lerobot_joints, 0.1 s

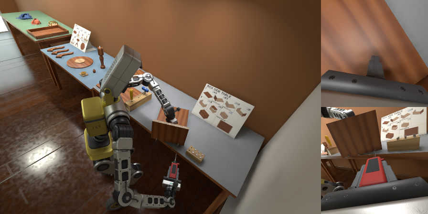R joints -24 49 3 77 -24 71 -123, 338 -350 751, 58 81 0, 81 -58 1, 42. L joints 91 5 -116 81 -105 63 89, 500 -11 772, 32 3 -95, 8 -100 0, 0. Torso joints 340. Base. Camera -50 -776 1780, 35 66 -66, 91 -40 9
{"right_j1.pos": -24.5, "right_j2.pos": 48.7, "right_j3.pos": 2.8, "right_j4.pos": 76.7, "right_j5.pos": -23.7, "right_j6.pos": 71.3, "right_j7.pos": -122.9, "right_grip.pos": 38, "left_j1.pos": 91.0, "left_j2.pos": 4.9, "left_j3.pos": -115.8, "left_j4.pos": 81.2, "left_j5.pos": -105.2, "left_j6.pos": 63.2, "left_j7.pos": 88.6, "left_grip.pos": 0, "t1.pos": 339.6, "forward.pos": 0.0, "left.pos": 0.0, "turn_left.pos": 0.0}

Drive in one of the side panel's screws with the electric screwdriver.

{"right_j1.pos": -24.3, "right_j2.pos": 48.6, "right_j3.pos": 2.5, "right_j4.pos": 77.8, "right_j5.pos": -23.9, "right_j6.pos": 69.9, "right_j7.pos": -122.2, "right_grip.pos": 29, "left_j1.pos": 88.9, "left_j2.pos": 4.2, "left_j3.pos": -116.6, "left_j4.pos": 79.5, "left_j5.pos": -105.1, "left_j6.pos": 61.7, "left_j7.pos": 87.9, "left_grip.pos": 0, "t1.pos": 338.4, "forward.pos": 0.0, "left.pos": 0.0, "turn_left.pos": 0.0}
